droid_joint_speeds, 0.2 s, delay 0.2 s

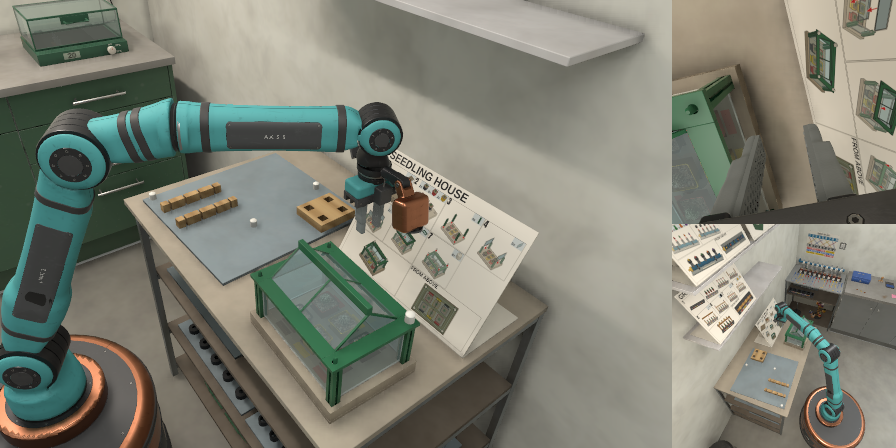R joints 40 19 73 0 88 61, 665 -505 193, 0 0 -100, 98 -18 0, 32. Base. Camera -60 -1062 865, 60 54 -60, 69 -72 4

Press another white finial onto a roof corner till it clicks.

[-0.30, -0.03, 0.09, 0.00, -0.07, 0.30, 0.71, 0.000, 0.000, 0.00]
